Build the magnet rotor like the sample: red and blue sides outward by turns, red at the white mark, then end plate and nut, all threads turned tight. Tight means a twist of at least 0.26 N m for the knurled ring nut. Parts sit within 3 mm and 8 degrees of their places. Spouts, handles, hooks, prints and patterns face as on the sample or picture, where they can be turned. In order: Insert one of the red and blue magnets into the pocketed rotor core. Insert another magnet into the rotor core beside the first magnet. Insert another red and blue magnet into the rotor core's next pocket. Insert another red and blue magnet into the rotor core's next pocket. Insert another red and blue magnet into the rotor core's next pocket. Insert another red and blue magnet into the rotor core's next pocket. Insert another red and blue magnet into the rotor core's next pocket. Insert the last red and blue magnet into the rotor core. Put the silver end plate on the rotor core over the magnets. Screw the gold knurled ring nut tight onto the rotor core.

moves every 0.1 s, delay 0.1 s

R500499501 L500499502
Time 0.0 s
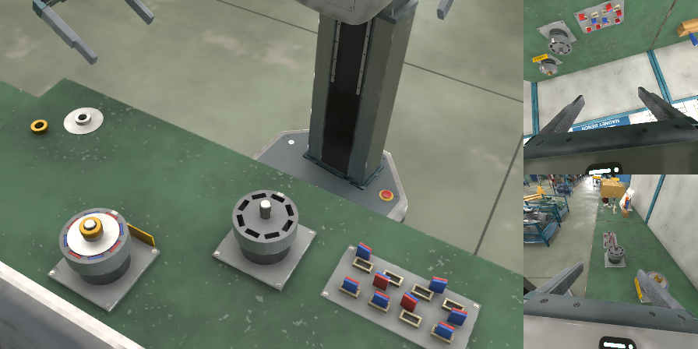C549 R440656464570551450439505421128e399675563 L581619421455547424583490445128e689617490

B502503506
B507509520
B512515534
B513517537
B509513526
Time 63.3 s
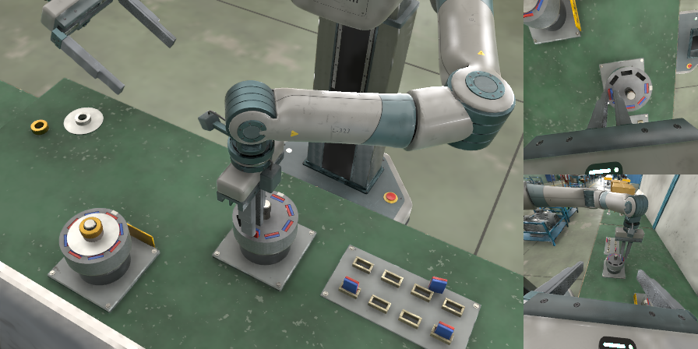C549 R453656446574551457447505415128e403674541 L497705397500600500550500587012e581647411

L501499501
L501501501
L501506501
L501510501
L501512500
L501512500
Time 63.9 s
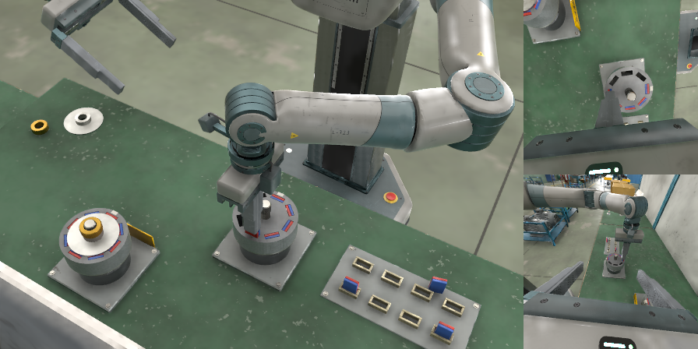C549 R453656446574551457447505415128e403674541 L497706397500600500550500587000e581648411

L501510500
L501508501
hold
hold
hold
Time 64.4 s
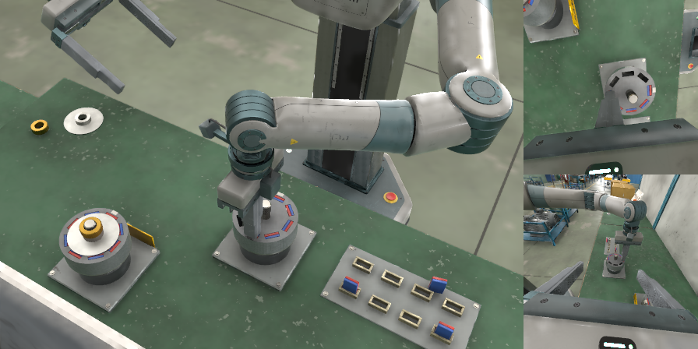C549 R453656446574551457447505415128e403674541 L497709397500600500550501587000e581650412

L506495499
L514487496500500500521
L533483490e526490496
L550484484500501500500e542491496
L564491480e555495497
L569497478500502500500
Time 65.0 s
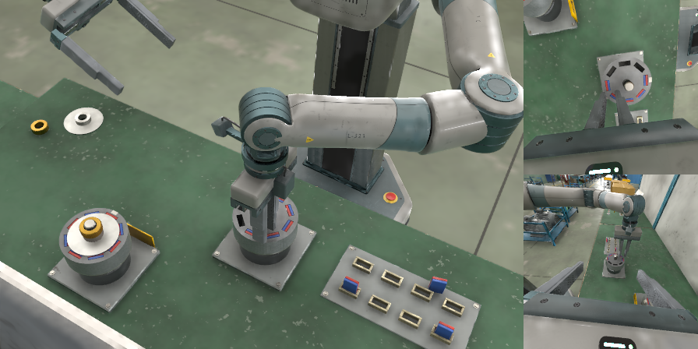C549 R453656446574551457447506415128e403675541 L505706394500600499550500586021e589648411

L570504478
L568510478
L563520480500501500500
L555530482
L539534488500501500500
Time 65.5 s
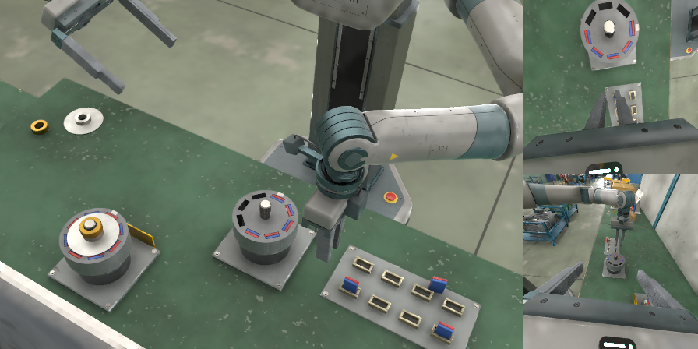C549 R453656446574551457447505415128e403674541 L532708385499600499552501585021e613649411

L522531494
L509521498500501499500
hold
hold
L501500501500500500500
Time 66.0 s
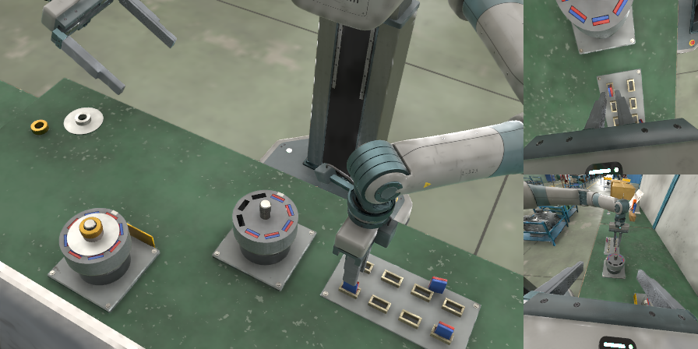C549 R453656445574551457447505415128e403674541 L542719381500600500553500585021e621654413

hold
hold
L500507501
L500515501500499500500e497506500
L500521501e497506500
